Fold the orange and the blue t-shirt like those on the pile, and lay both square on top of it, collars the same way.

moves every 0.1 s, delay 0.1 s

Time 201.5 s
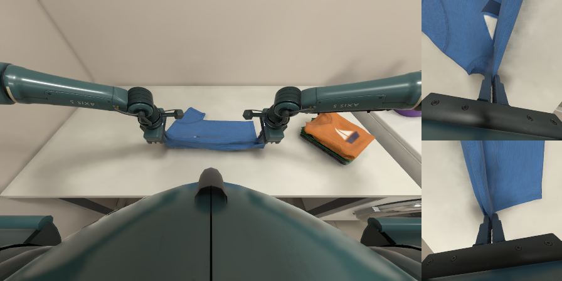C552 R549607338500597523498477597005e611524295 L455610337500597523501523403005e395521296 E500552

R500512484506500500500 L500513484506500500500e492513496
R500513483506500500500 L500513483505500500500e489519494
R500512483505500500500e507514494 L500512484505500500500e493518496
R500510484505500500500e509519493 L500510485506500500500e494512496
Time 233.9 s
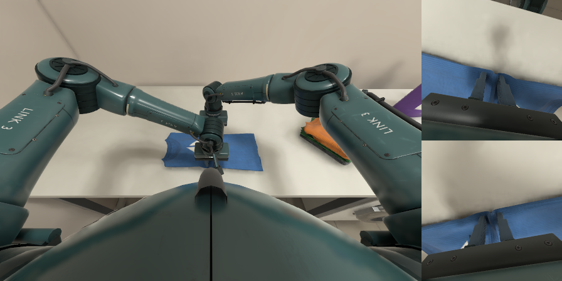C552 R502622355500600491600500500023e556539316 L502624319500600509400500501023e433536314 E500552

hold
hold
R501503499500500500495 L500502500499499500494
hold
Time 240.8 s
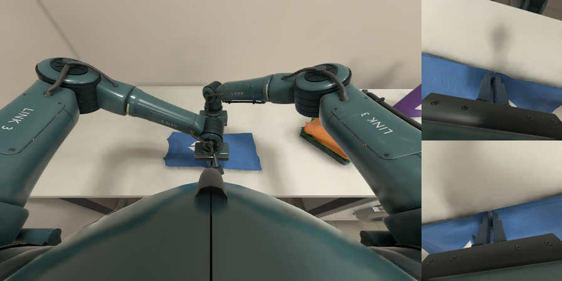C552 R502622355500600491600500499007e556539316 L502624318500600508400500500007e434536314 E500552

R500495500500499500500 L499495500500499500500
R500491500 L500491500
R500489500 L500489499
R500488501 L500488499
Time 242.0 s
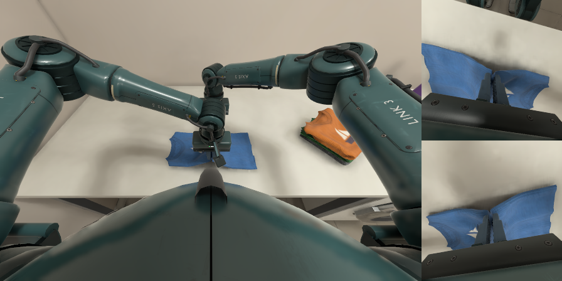C552 R502606355500600491600500500007e558531316 L502608318500600509400500499007e431528313 E500552

R500476502500501500500 L500477501
R501477502 L499477501
R501476502500501500500 L499476502500501500500
R500476502500501500500 L499476501
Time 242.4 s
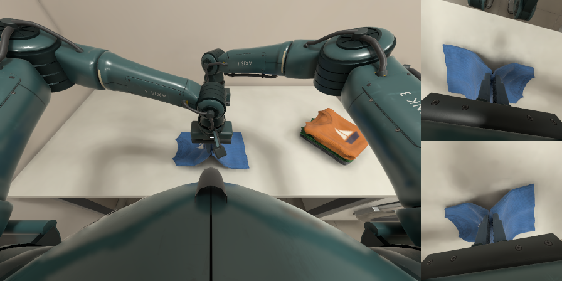C552 R502596356500600491600500499007e559525315 L502598319500600509400500500007e429523312 E500552

R500475502500501500500 L500476501500501500500e497483496
R501477502500501500500e499485497 L500477502500501500500e498486497
R501477502500501500500 L499478503500502500500e498489497
R501479503500502500500 L499480503
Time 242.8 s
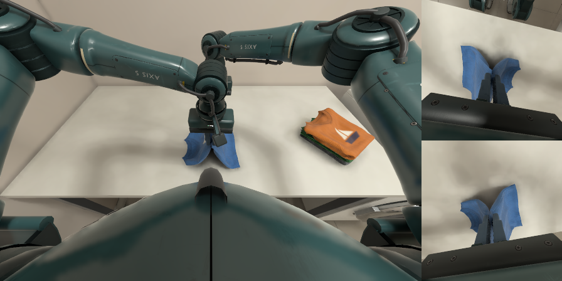C552 R502586357500600491600500498007e560520315 L501588320500600509400500502007e428517311 E500552

R501481503 L499481503500501500500
R502483504500503500500 L498482504500503501500
R502484505500504501500 L498483505500504502500
R504484507500506503500 L496484507500506503500
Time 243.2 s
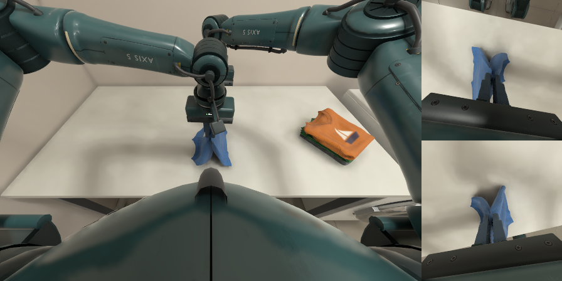C552 R503579358499600491600500495007e560516314 L501581321500600509400500505007e426513310 E500552

R506484509500508504500 L495485509500508504500
R507485511501510505500 L494485512501510505500
R507486512501511505500 L493486514501511506500
R508487513502512506500 L493486516502512506500
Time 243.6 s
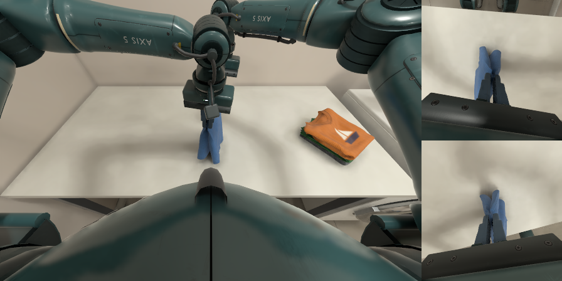C552 R505572361493599492599505484007e562514313 L499575325496599509401494516007e427510309 E500552

R507487513502513506500 L493486517502513506500
R507487512502513506500 L493487517502512506500
R507488512502512506500 L493488517502512506500
R507489512503511506500 L493489517503511506500
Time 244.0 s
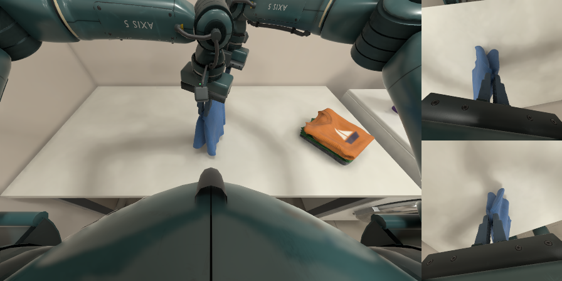C552 R508566367482598497592516465007e567512312 L495568333488598513408484535007e428508308 E500552

R506489512503510505500 L494489517503510506500
R506489511502509504500 L495489516503509505500
R505490511502508504500 L496490516502508504500
R505490511503508504500 L496490516502507504500
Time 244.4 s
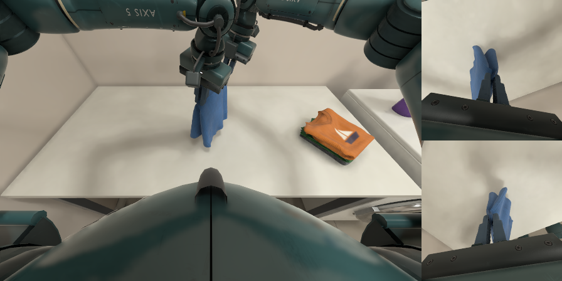C552 R511561372475597504585524453007e571511311 L493564340483597519415476547006e429506308 E500552

R506490511503508504500 L497490516503507504500
R506490511503508504500 L497490516503508504500
R505491510502507503500 L498491515503507503500e504494498
R505491511503507503500 L498491516503507503500e504494498
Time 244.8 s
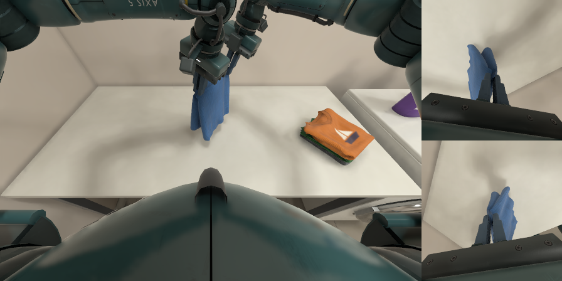C552 R513557377470595510578530445007e574510311 L491560347480595524422469555006e431504308 E500552

R506492511503507503500 L499491516503507503500e505496499
R507492511503507503500 L499491516503507503500e505497499
R506492511503507503500 L499492516503506503500
R505492511503506503500 L500492517503506503500
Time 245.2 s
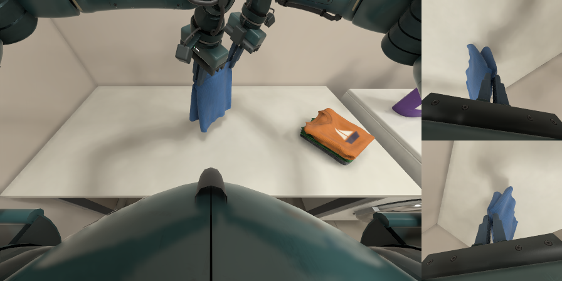C552 R515553381467593517570536439007e575509310 L491555353479593530430464561006e433502307 E500552

R506493511503506503500 L500493517503506503500
R506493512503506503500 L501493516503506503500
R506493512503506503500 L501493517503506503500
R505494512503505503500 L501494517503505503500
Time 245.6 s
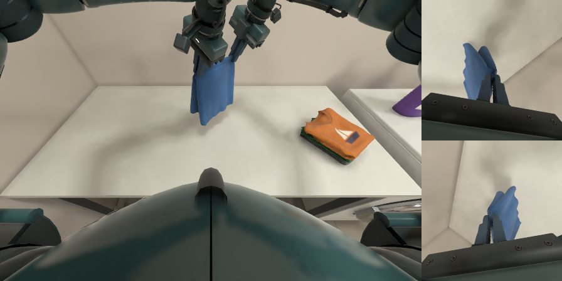C552 R517551385465591523564541435007e576509309 L491553360478591535436459565006e435502307 E500552

R505495511502505502500 L500495515503504502500
R504497507501503501500 L501497509502503501500
hold
L500500500
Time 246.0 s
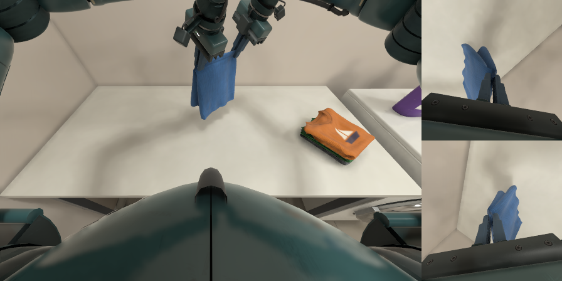C552 R519548390464589528558545432007e576509310 L491551366477589540442455567006e437502307 E500552

hold
hold
hold
R500500500
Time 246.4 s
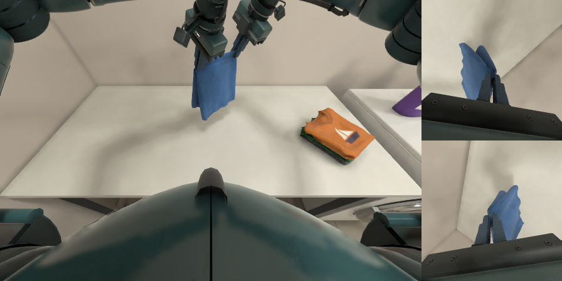C552 R519548390464589528558545432007e576509310 L491551366477589540442455567006e437502307 E500552

hold
hold
hold
hold
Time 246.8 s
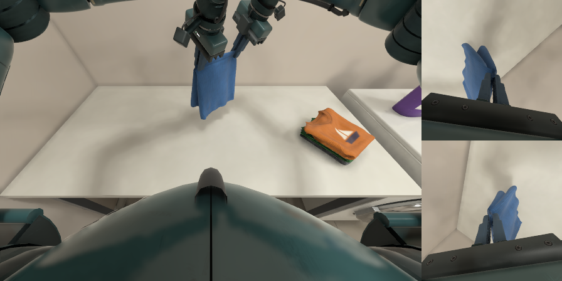C552 R519549390464589528558545432007e576509310 L491551366477589540442455567006e437502307 E500552

hold
hold
hold
hold
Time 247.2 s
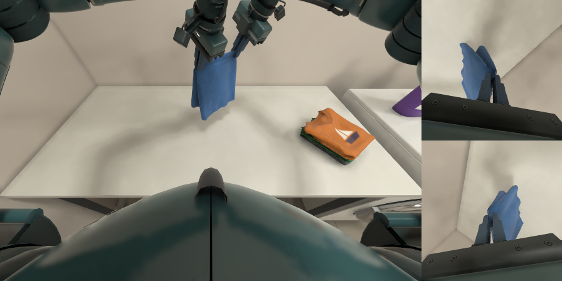C552 R519549390464589528558545432007e576509310 L491551366477589540442455567006e437502307 E500552

hold
hold
hold
hold
hold
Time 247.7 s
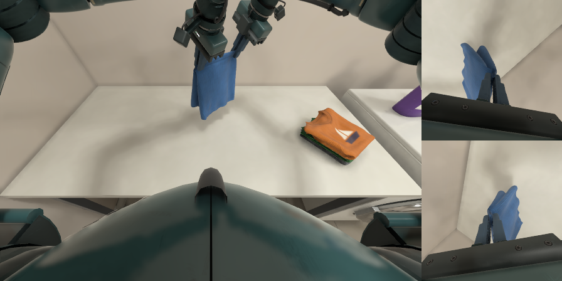C552 R519549390464589528558545432007e576509310 L491551366477589540442455567006e437502307 E500552

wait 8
B500498500
B500495500
B500492500
B500489500
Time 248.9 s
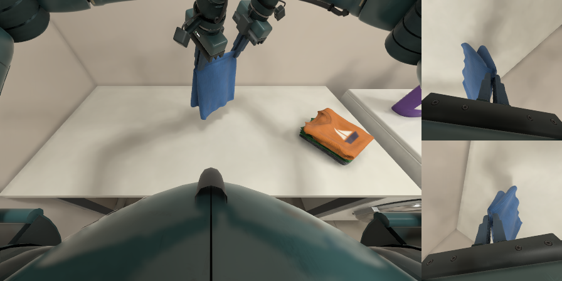C552 R519549390464589528558545432007e576509310 L491551366477589540442455567006e437502307 E500552

B500485500
B500482500
B500479500
B500476500
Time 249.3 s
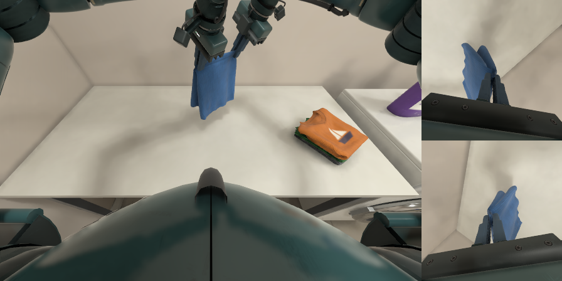C552 R519549390464589528558545432007e575509310 L491551366477589540442455567006e436502307 E500552

B500474500
B500472500
B500469500
B500467500
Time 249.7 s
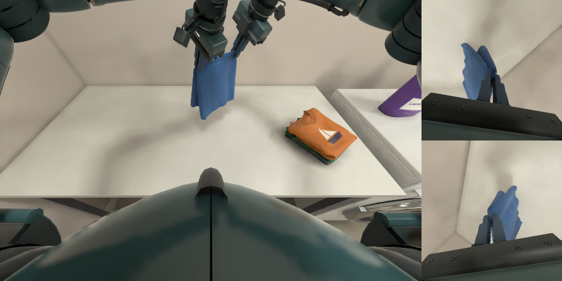C552 R519549390464589528558545432007e575509310 L491551366477589540442455567006e436502307 E500552

B500465500
B500464501
B500462501
B500461500
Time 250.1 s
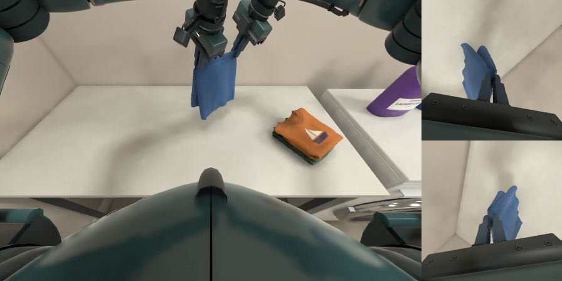C552 R519549390464589528558545432007e574509310 L491551366477589540442455567006e435502307 E500552

B500461500
B500460500
B500460500
B500459500
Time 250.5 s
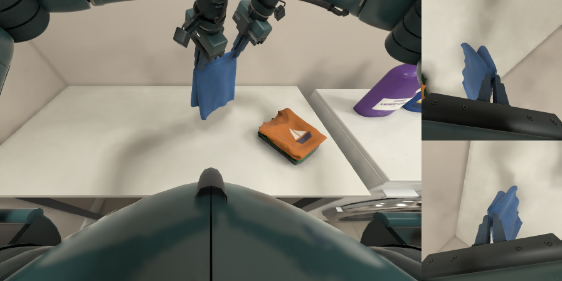C552 R519549390464589528558545432007e576509310 L491551366477589540442455567006e437502307 E500552

B500459500
B500460500
B500462500
B500463500
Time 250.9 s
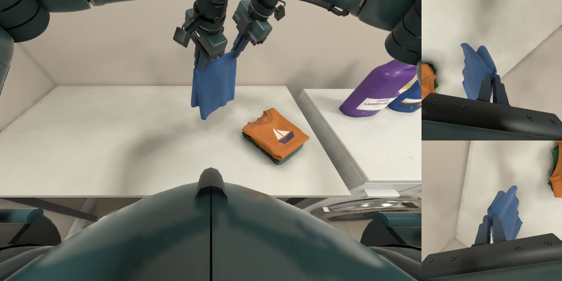C552 R519549390464589528558545432007e574509310 L491551366477589540442455567006e435502307 E500552

B500464500
B500466500
B500468500
B500469501
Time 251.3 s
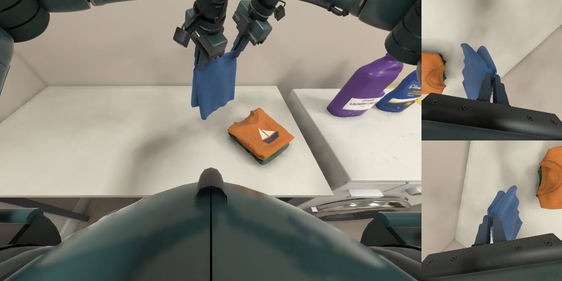C552 R519549390464589528558545432007e576509310 L491551366477589540442455567006e437502307 E500552

B500471501
B500474500
B500477499
B500479500
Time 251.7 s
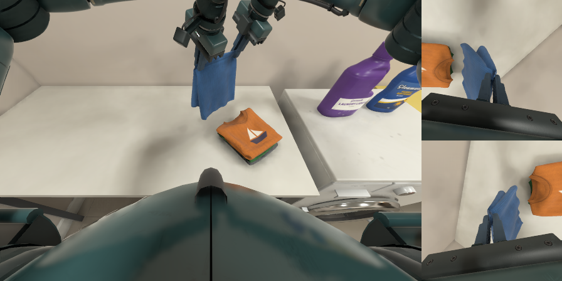C552 R519549390464589528558545432007e576509310 L491551366477589540442455567006e437502307 E500552

B500483500
B500486500
B500489500
B500492500
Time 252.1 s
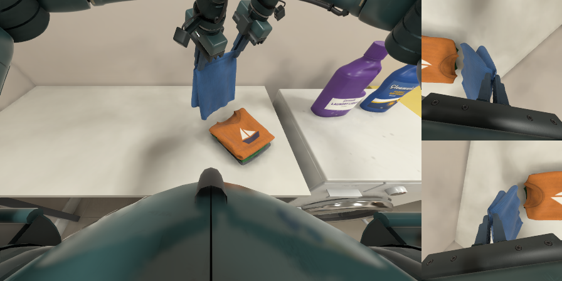C552 R519549390464589528558545432007e576509310 L491551366477589540442455567006e437502307 E500552

B500495500
hold
hold
hold
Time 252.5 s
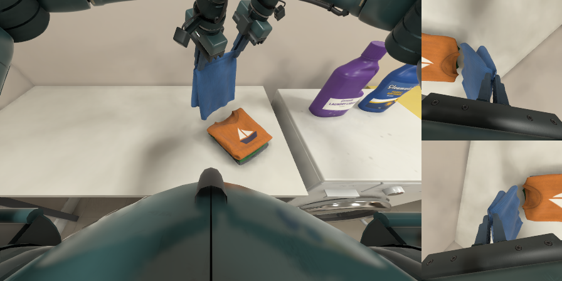C552 R519549390464589528558545432007e576509310 L491551366477589540442455567006e437502307 E500552

hold
hold
hold
hold
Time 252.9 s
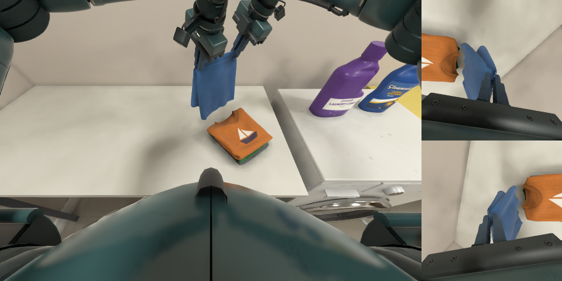C552 R519549390464589528558545432007e576509310 L491551366477589540442455567006e437502307 E500552

hold
hold
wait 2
R503504497 L503504497
R505508493500501500500 L505509494499501500500
